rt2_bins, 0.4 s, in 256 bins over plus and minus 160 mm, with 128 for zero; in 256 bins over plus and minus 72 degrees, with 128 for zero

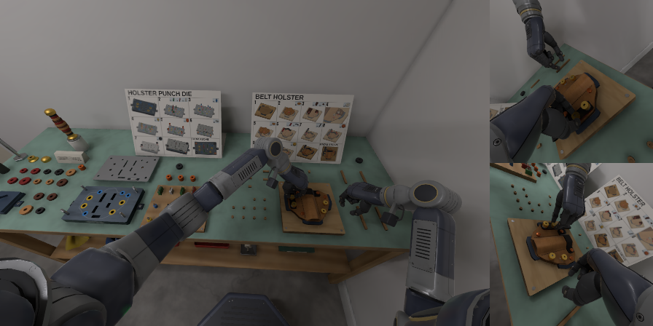R 433 -334 70, 0 0 -100, 79 61 0, 12, tips 15 28 124, 15 65 125, 7 43 74, -10 40 66, -22 39 59. L 489 -154 49, 0 1 -100, 15 99 1, 2, tips 19 -36 124, 16 -62 125, 7 -44 68, -10 -40 60, -21 -40 55. Base. Head 3 48. Camera 113 3 640, 67 4 -75, 5 -100 0

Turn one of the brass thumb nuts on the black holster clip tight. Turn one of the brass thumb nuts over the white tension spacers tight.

0 128 127 128 128 128 128 225 128 128 128 128 128 128 128 128 128 128 128 128 128 128 128 128 127 128 127 128 96 255 127 133 129 128 123 129 128 128 126 128 127 125 128 127 126 128 128 128 128 128
